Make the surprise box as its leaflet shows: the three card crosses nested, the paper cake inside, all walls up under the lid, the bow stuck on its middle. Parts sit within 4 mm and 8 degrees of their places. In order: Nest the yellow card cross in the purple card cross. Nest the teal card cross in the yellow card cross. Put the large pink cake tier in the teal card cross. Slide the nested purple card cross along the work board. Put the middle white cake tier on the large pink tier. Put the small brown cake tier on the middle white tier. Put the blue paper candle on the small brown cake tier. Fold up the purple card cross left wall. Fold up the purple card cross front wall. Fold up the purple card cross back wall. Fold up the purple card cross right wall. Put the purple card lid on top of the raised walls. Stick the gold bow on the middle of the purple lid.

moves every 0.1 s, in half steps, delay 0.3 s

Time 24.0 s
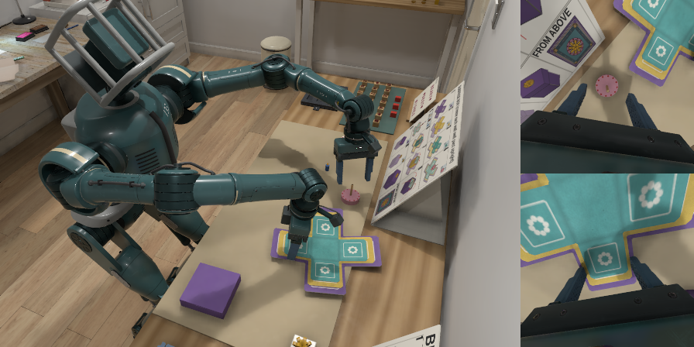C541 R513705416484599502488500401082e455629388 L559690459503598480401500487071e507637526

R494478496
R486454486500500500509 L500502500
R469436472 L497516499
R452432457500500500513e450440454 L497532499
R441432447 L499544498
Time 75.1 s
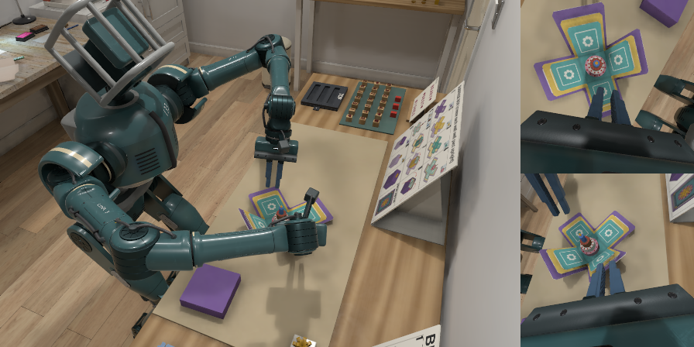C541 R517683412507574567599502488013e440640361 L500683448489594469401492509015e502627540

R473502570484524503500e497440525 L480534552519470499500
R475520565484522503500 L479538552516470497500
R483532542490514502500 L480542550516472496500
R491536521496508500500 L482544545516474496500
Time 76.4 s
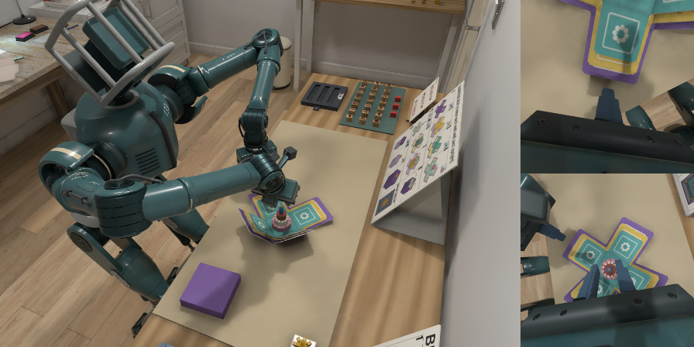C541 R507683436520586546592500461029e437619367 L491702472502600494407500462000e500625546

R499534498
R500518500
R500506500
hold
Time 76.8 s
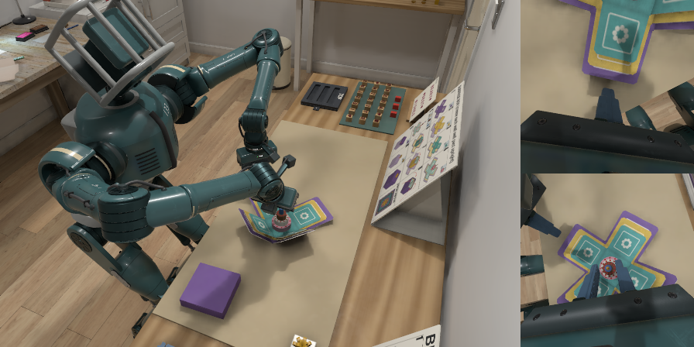C541 R507690436520586546592500461029e438622366 L491702472502600494407500462000e500625546

R500500500498500501479
hold
hold
hold
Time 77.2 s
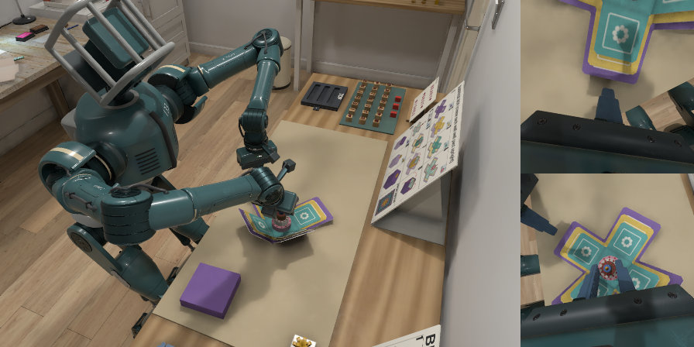C541 R507692436520586546592500461029e439623366 L491702472502600494407500462000e500625546

hold
hold
hold
hold
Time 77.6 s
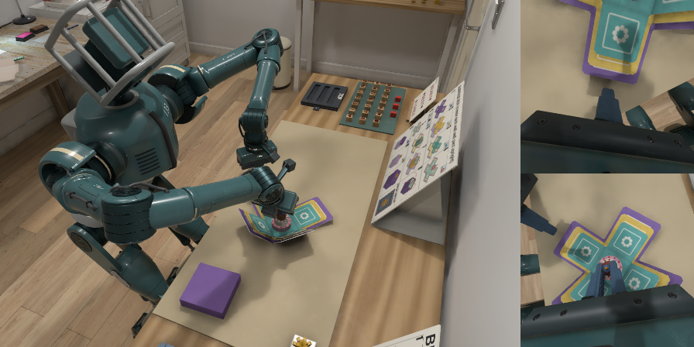C541 R507692436519587546592500461012e439623367 L491702472502600494407500462000e500625546

R500504500 L503514497e502498495
R500508500 L505526491
R500508500 L506524489
R499508498 L504518490
L505510491
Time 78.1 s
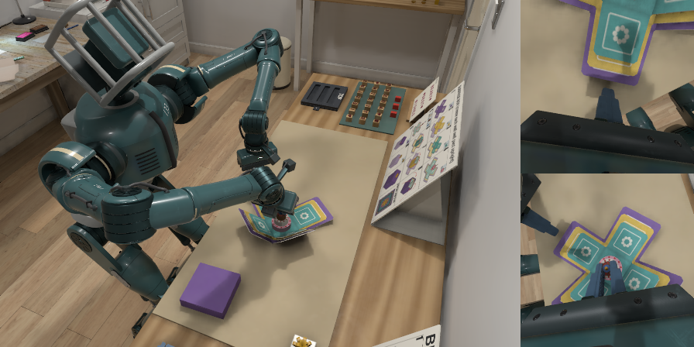C541 R507693436520587546592500461012e439623367 L491704471502600494407500462000e500625546

R500508500 L504502490
L504494490495500498500
L503486492488500496500
L505478491480500493500
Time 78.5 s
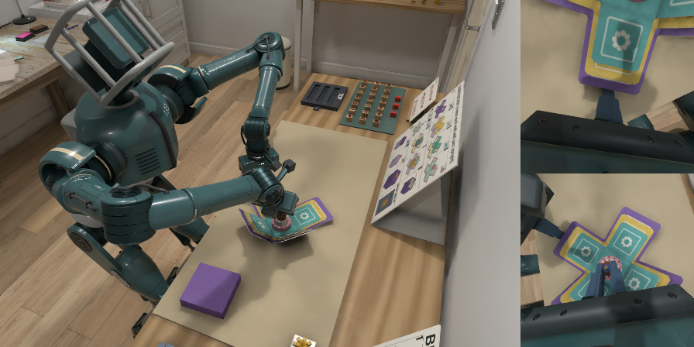C541 R507693436520586546592500461012e439623366 L492707469502600494407500462000e502627542

L506474489476500489500
L508472484473504487500
L509472481469510489500
L511474476469514489500
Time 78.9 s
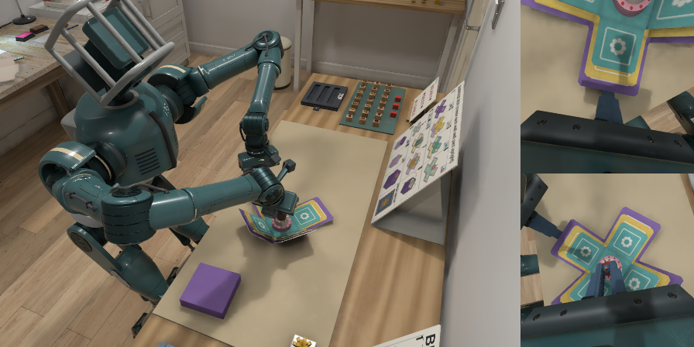C541 R507693436520587546592500461012e439623366 L493704467506598484407500462000e500627546

L514476472470516491500
L518476464468518492500
L519480462468518492500
R498508501 L516488461469518493500e496522521
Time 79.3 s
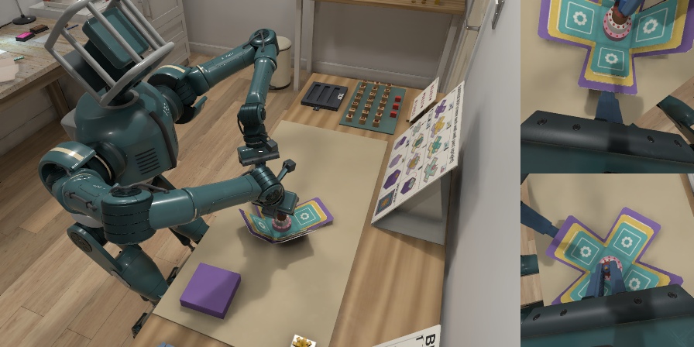C541 R507693435520587546592499461012e439623366 L495698463512592462405500469000e497629555

L515494463467518494500e495524519
L517498467467516494500
L515500468468516496500
L514504470469518498500
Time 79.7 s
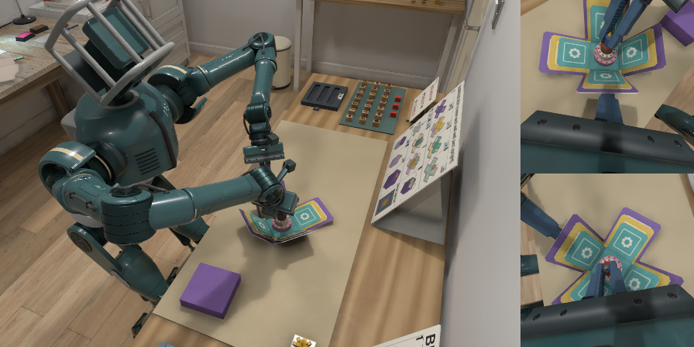C541 R507693435520587546592499461012e439623366 L498694455510579440401500483000e496634561

L512506471471518499500
L511508476474514500500
L510508476476512499500
L507510482480508500500
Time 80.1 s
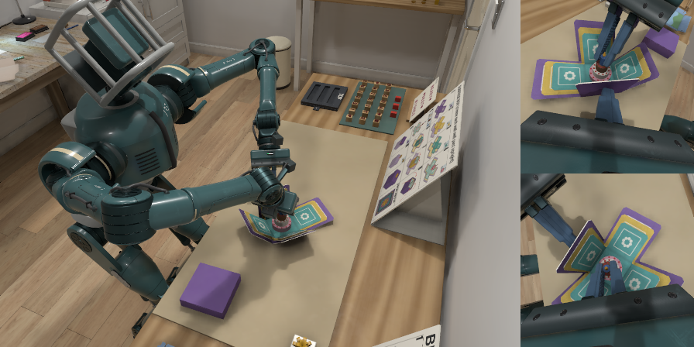C541 R507693435520587546592499461012e439623366 L501694448503563422400499496000e495640564

L505508487487506499500
L504504494
L501502502
L492502523506500500500
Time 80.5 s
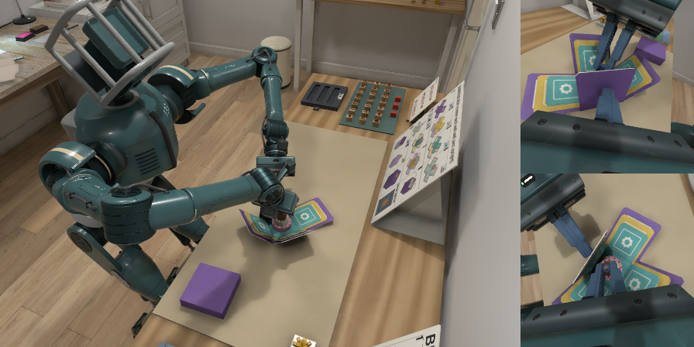C541 R507693435520587546592499461012e439623366 L503696444496549413400499504000e496647564

L483500546515500500500e478472531
L472498573524500501500
L467498587530500498500
L478500581533506495500
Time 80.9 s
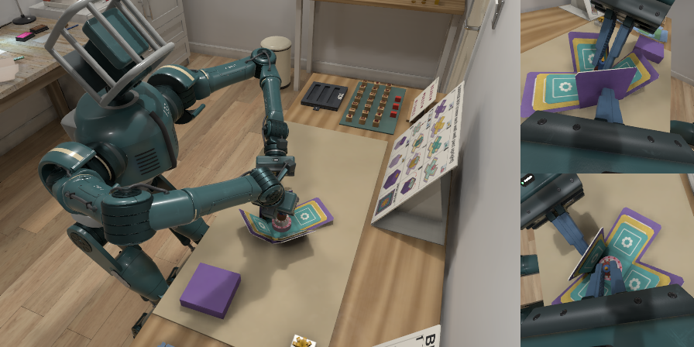C541 R507693435520586546592500461012e439623366 L502696447496551414400500505000e495649565

L496500562531514491500
L514500540526520489500
L528500521521524487500
L533500512519528488500
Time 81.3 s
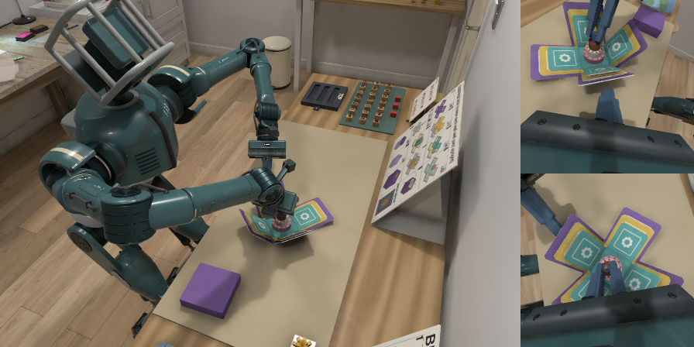C541 R507693436520587546592499461012e439623366 L496696464495568427400502508000e486644576

L535500511517528489500
L535500511517528489500
L535500511518528490500
L540500507518528490500e526482463
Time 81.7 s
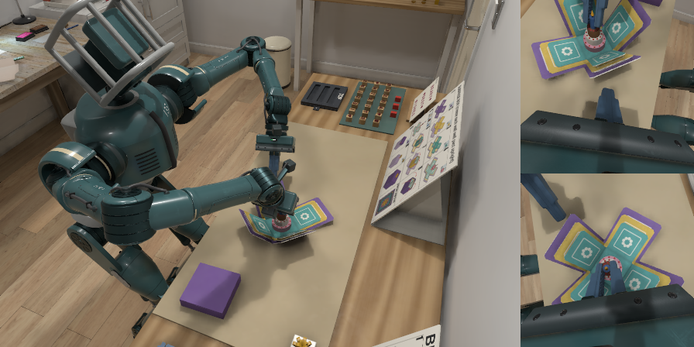C541 R507693436520586546592500461012e439623366 L502696469490579439404508527000e487642575

L546504500517528489500e529482455
L552508494516528487500e530482448
L554508488516528487500
L557508487519528488500
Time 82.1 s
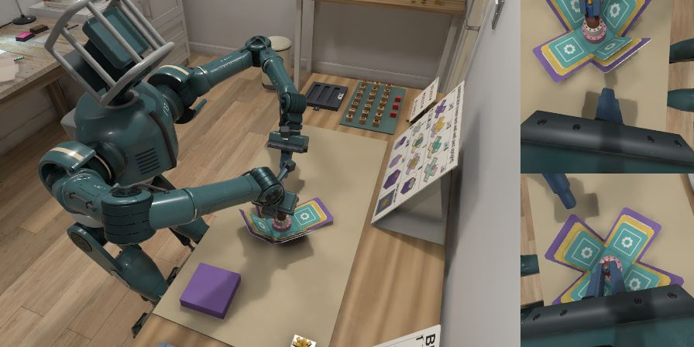C541 R507693436520587546592500461012e439623366 L510696471485587453413511548000e492639568

L557510485519528488500
L558510482519530488500
L557510480519530488500
L554512469517530489500
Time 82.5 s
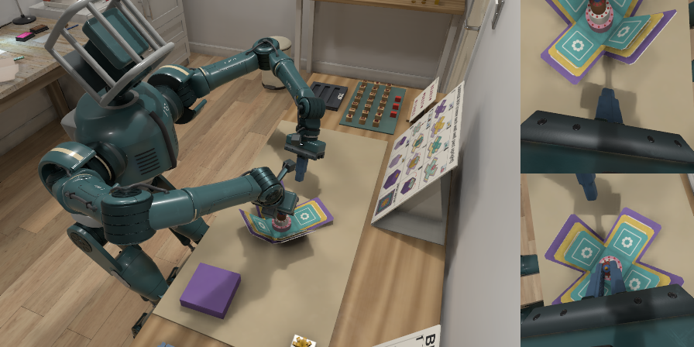C541 R507693436520587546592499461012e439623366 L522697468484593468426511567000e499636556

L553514456517528489500
L551514446519528488500
L547514441516526487500
L536512450513522490500
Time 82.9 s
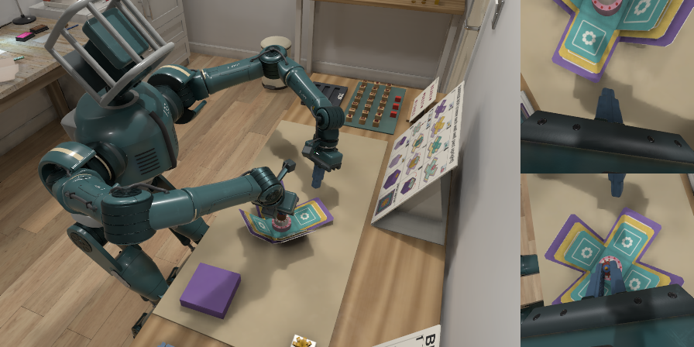C541 R507693436520587546592499461012e439623366 L534700462487598483444506583000e505636539

L525508466510514492500
L513504484505506496500
hold
L502502499
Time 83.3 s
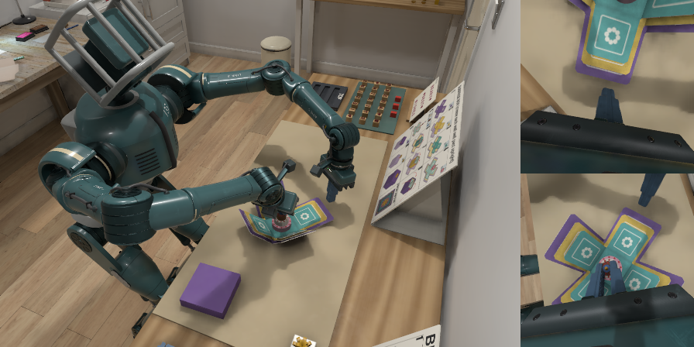C541 R507693436520586546592500461012e439623366 L543702451492600497460500592000e507638517

hold
hold
L496512495
R500510500 L492524490500502500500e500504494
L490526491e498502496
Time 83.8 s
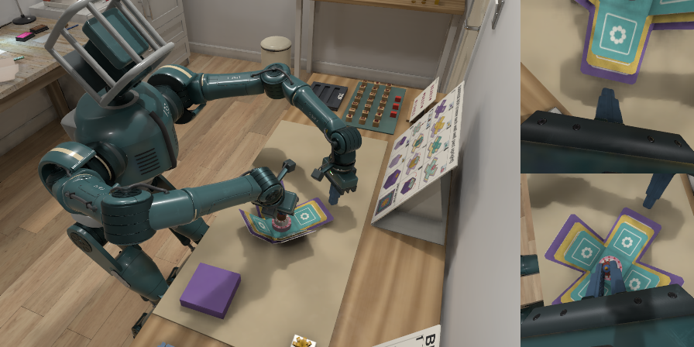C541 R507693436520586546592499461012e439623366 L544703450493600498462499592000e506638513

L491516493
L490508496
L489502494
L492494497498500505500
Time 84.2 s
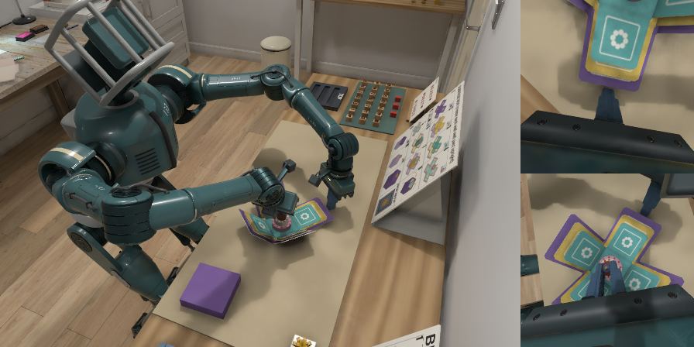C541 R507693436520586546592500461012e439623366 L542707448493600498463499593000e506639512

L491488495494500511500
L489482494491500519500
L486478493489498526500
L484476492488496529500
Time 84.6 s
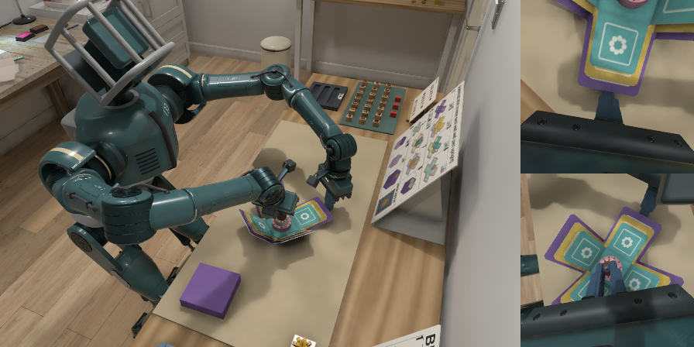C541 R507693436520587546592500461012e439623366 L540706448491600497462499593000e506639512

L479474491486492530500
L473474487486486530500
L469476487485484530500
L463478485485482530500
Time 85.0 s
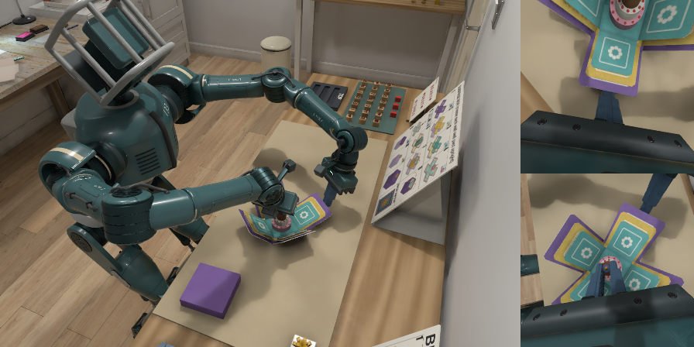C541 R507693436520587546592500461012e439623366 L538701447474596489460500592000e507641512

L461482484485482530500
L461488484482484529500
L464494487481482527500
L466496486481482527500
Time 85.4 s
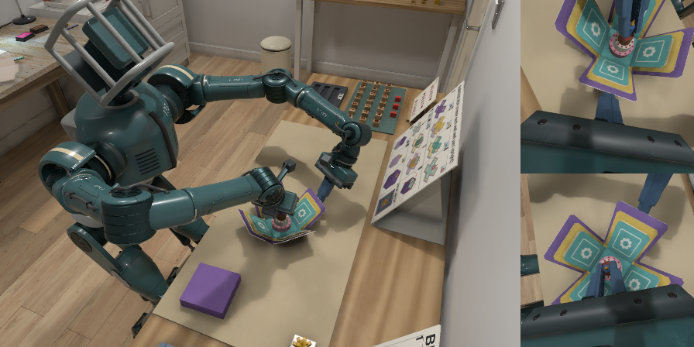C541 R507693436520587546592500461012e439624366 L531696444456586474449500586000e507643515

L468500485480482526500
L469504487480482524500
L472506490481484521500
L476508490483486520500
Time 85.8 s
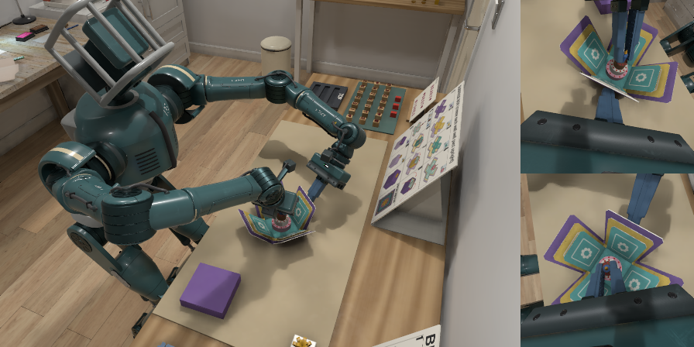C541 R507693436520587546592500461012e439624366 L523694441444571457438500579000e508648523

L479508491484488518500
L484508492486492514500
L489508494491494510500
L494506496495496504500
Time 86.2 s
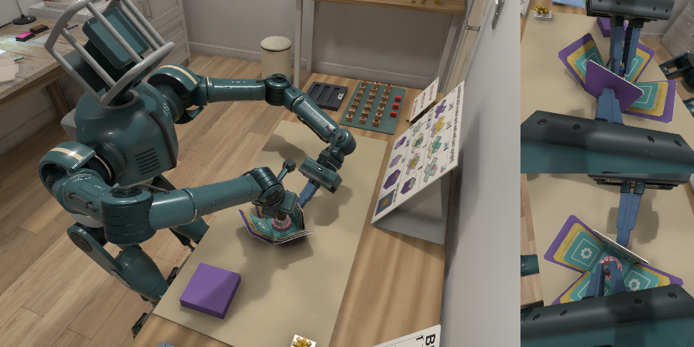C541 R507693436520586546592500461012e439624366 L517695439441555441429500571000e507656532

L503502501
L524502510505500496500e503484492
L547502519512500488500
R497510499 L573498530519500483500
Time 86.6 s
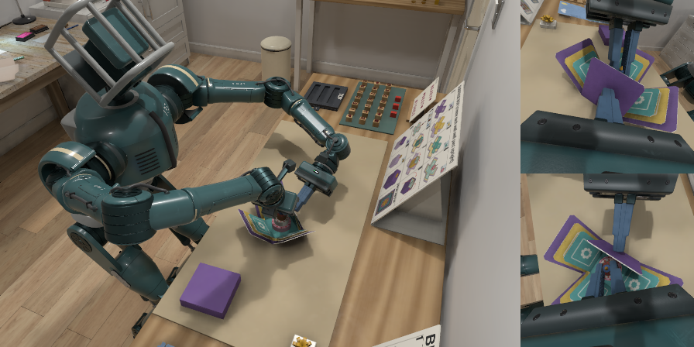C541 R507693436520586546592500461012e439624366 L515696438440547435426500568000e506660535

L587498537522502480500
R497504499 L576500531519502483500
R497498499499500503519 L555500522514500488500
L529500512508500492500
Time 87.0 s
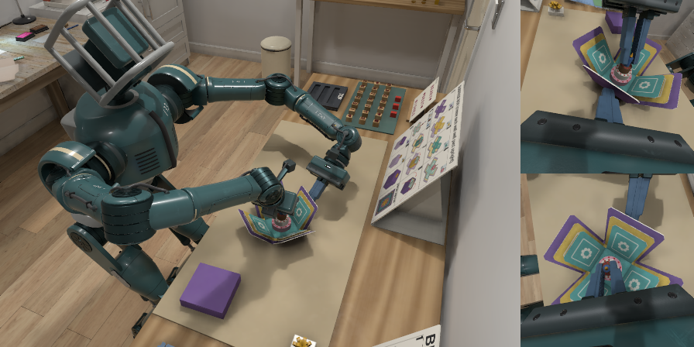C541 R507693436520586546592499461012e439623366 L527696443445559441427499568000e507655532

hold
hold
L500500500
hold
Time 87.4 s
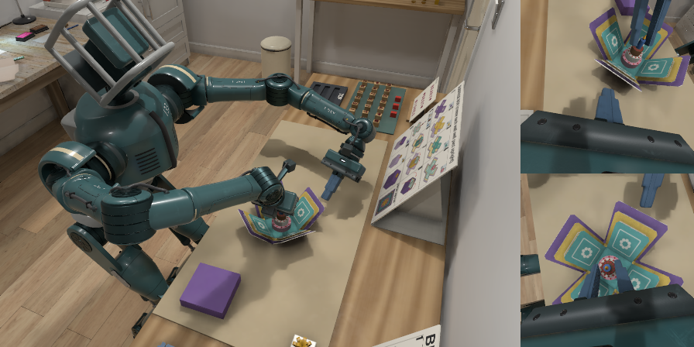C541 R507692435519587546592500461030e439623366 L537696447449568447427499568000e508652525

hold
R501476502 L497478503500496500510
R499454498501502502505 L490458508498494501521
R487450484500510506500 L482452514496490502500
R474462470499522513510e468464492 L477462518494488502530
R468478459499528518500e463464489 L474470520493486503500
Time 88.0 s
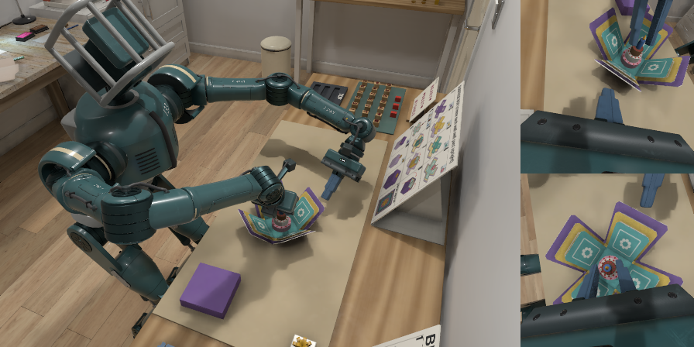C541 R507691436519587546592500461031e438622367 L537694447450568446426499568000e508651526

R464490456497530519507e464472487 L472478521491486504528
R464498456497532519500e466478486 L473486522493486505500
R464502456497532519508e467480488 L473492522493486505525
R463504457497532519500 L473496522492486506500
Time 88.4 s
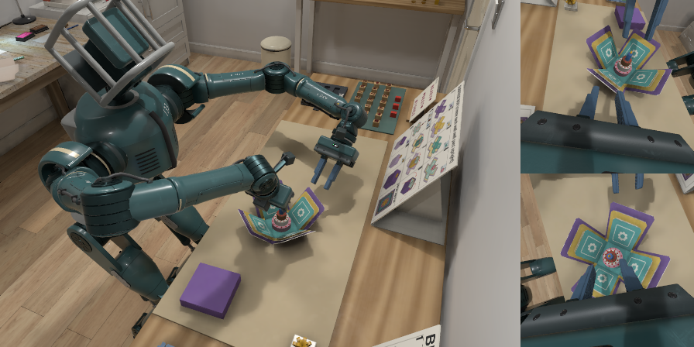C541 R502682430518589543586507449043e432616365 L532685451454565439421501561035e506648539

R463504457496532517506 L473498522492486506523
R464504456496532517500e467494483 L473502522492486506500
R464506456496532517508e467504477 L471506523492486506529
R464508456496532517500e468510476 L473512522492488506500
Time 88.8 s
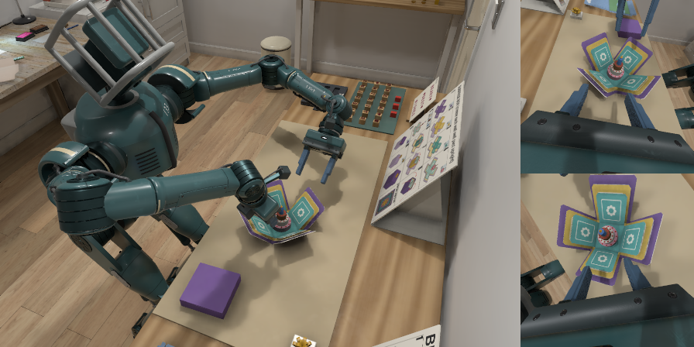C541 R494682420515592537569517430058e424611362 L526683456459560431414501552069e502648553

R464508456495534515507e466512475 L474516522492490506500
R464508456495534515500e466514475 L481524517493492505500
R463510457495534515507e466516475 L487526510495494504500
R464512456495534513500e466518475 L493518505
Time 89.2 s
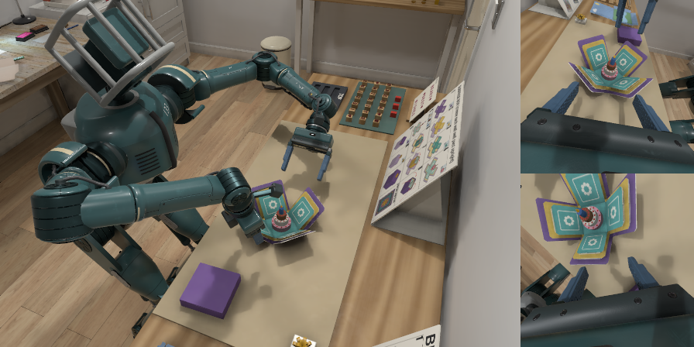C541 R487684411512594531547522415072e417611357 L520684461465554424409501542102e496651564

R464512456495532513507e467522477
R464512456495532513500e467524477
R463514457492534512507e465526478 L500500500
R463516457492534512500e465528478
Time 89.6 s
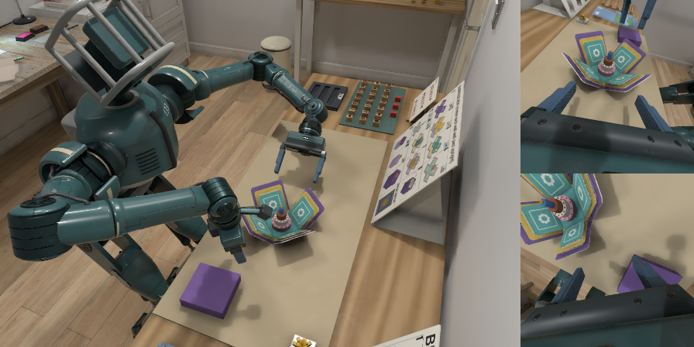C541 R479686401510596525521522405086e409615352 L517689463467550420408500538106e493653569

R464518456494534511510e465530480
R465520458493534509500e466532482
R469522461493530509500e469532483
R473524468495524509500
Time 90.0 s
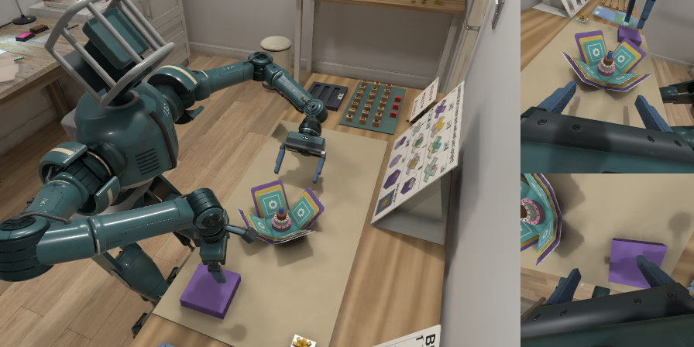C541 R471688391507598518494518402100e402621347 L517689463467550420408500538106e493653569

R482526477496518506500
R491516489e491518493
Re498514496
R500500500
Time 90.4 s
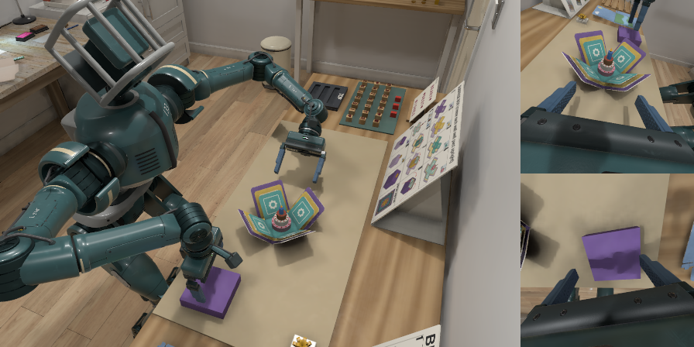C541 R464693383504599513471513405110e395627343 L517689463467550420408500538106e493653569

hold
R500502500
R502510499
R504518498
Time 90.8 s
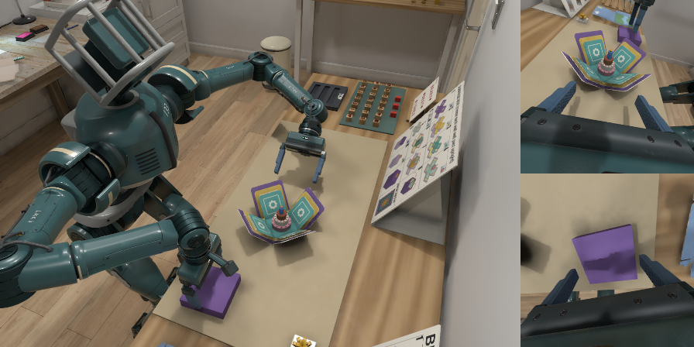C541 R463695381504599511467512406110e394630342 L517689463467550420408500538106e493653569

R503522501
R501522502
R502518504
R502514504498500501500
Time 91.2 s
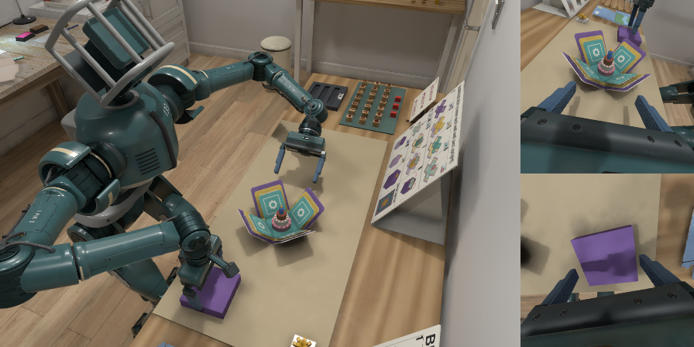C541 R463697381503599512467512406110e395630342 L517689463467550420408500538106e493653569

R502512504492500501500
R501512502488500503500
R500516500486500504500
R500518500487500505500e526502504
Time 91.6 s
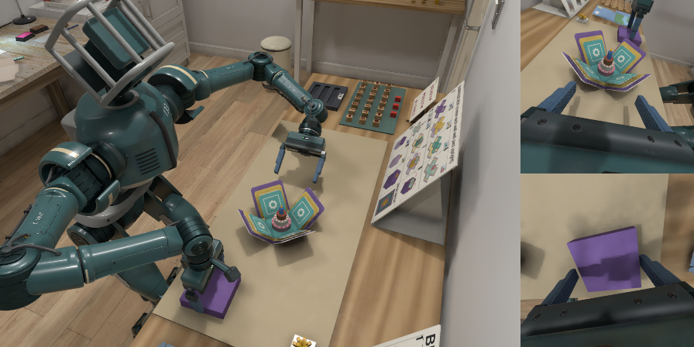C541 R464701382503599511467511406110e396631342 L517689463467550420408500538106e493653569

R500512500491500504500e518508501
hold
hold
R500500500500500500494
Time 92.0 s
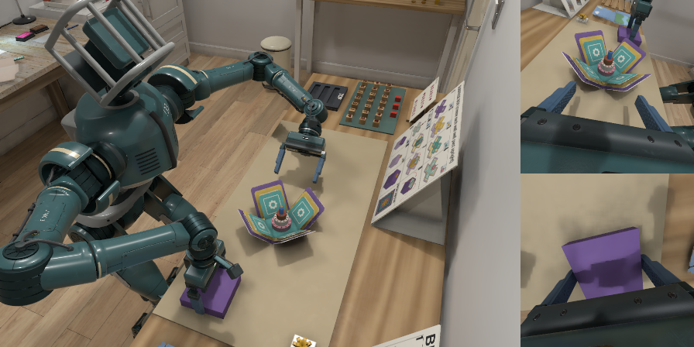C541 R464704382501600502467502406110e401630343 L517689463467550420408500538106e493653569

hold
hold
hold
R500498500500500500495
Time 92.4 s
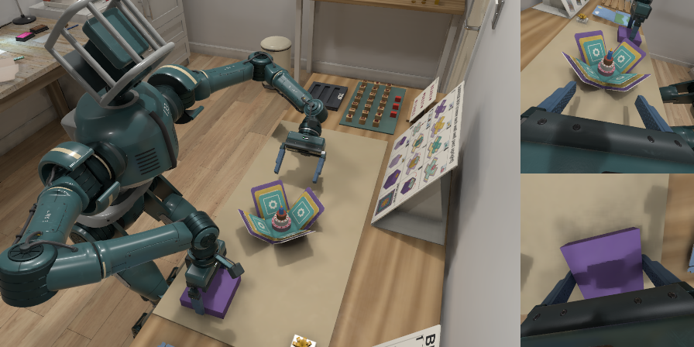C541 R464705382500600500467500406108e402631343 L517689463467550420408500538106e493653569

R500486500
R500472500
R500468500
R501470502
R500482500
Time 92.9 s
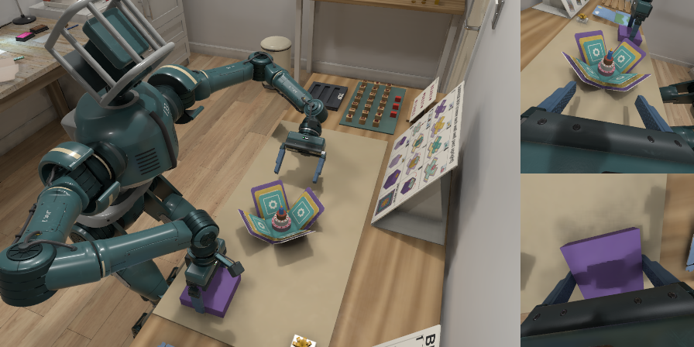C541 R464703382500600500467500406108e402631343 L517689463467550420408500538106e493653569

R500494500
hold
hold
R508484508504504498500 L509500520
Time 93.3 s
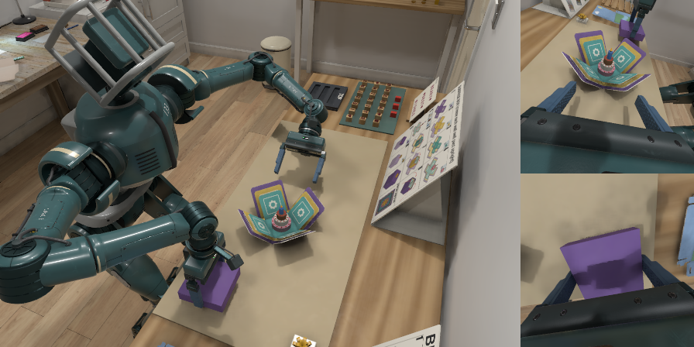C541 R464698382500600500467500406108e401629344 L517689463467550420408500538106e493653569

R517470515507512497500 L516500539
R527464523512520497500 L520508543
R534466529516524496500 L517516530e493496509
R538470534517526495500 L498520486
R539472536520528496500 L478516442
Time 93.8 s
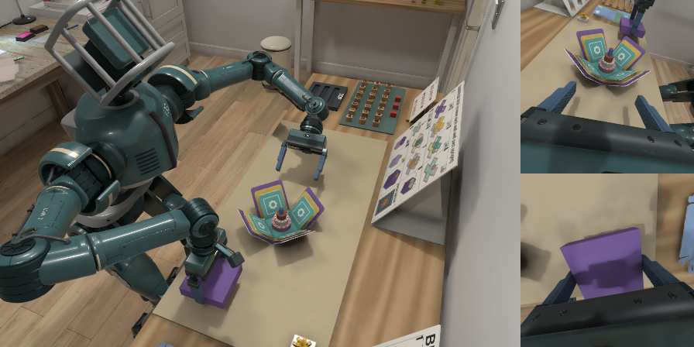C541 R466695384501600502463503407108e401628344 L519689467467550420408500538106e491653570

R538476534521530498500e518490507 L473514435
R538480534521528498500 L483510455
R539480536519528499500 L491506478
R541482535520528500500
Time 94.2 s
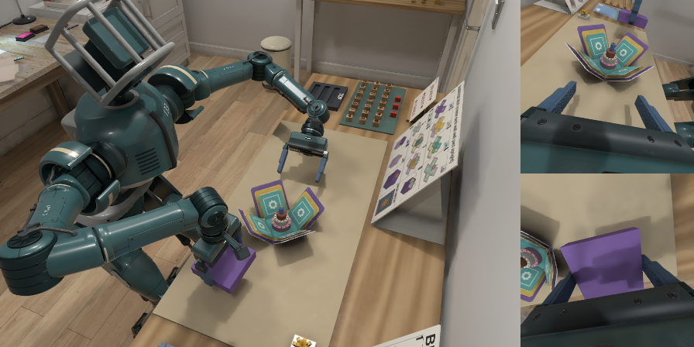C541 R473688391506599515446515417108e405626345 L518693465466550420408500539106e493654569

R540482533522528500500
R538484534522528500500
R538488534522526501500
R538490534521526504500
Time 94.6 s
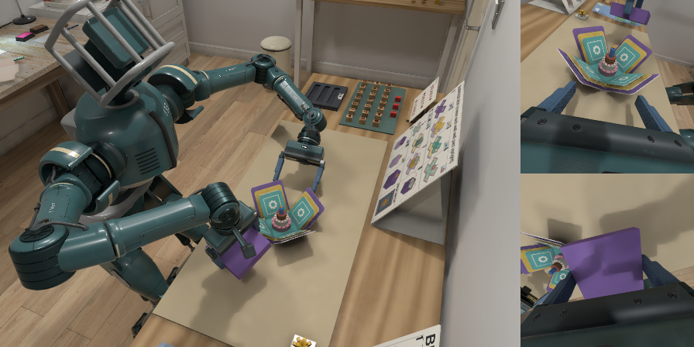C541 R482684399510595528430527434108e410625347 L516694459467550420408499538106e495654566

R538496534521526504500
R535500531521522504500
R527508523517516504500
R520514516512512502500
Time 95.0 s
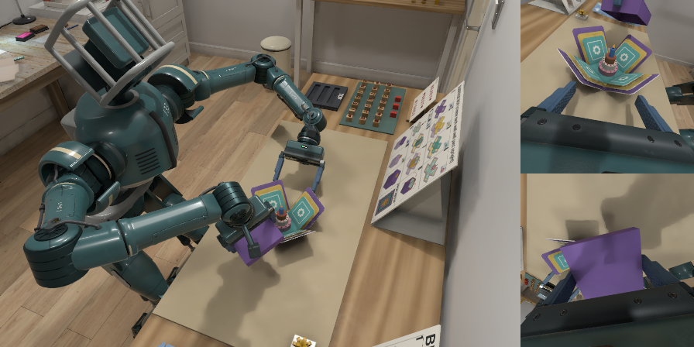C541 R490681406516590541418535454108e415626349 L516694459467550420408500538106e495654566

R508512508
hold
R500500500
hold
